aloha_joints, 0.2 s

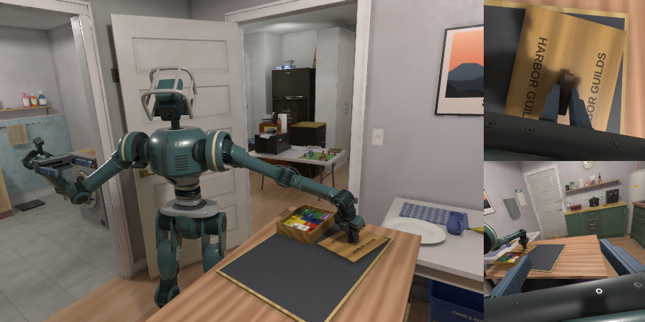R joints 36 43 1 107 -59 76 -40, 442 -192 428, 17 98 -7, 98 -17 3, 110. L joints -40 52 57 68 -142 88 91, 58 775 40, -29 24 -93, 63 78 0, 16. Torso joints 493. Base. Camera 1217 635 685, -93 -26 -26, -26 97 -5
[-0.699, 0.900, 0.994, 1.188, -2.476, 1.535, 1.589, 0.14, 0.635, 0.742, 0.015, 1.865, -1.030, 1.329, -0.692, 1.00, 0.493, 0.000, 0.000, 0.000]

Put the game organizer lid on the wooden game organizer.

[-0.720, 0.904, 1.027, 1.214, -2.470, 1.565, 1.587, 0.07, 0.634, 0.742, 0.017, 1.865, -1.030, 1.330, -0.693, 1.00, 0.493, 0.000, 0.000, 0.000]
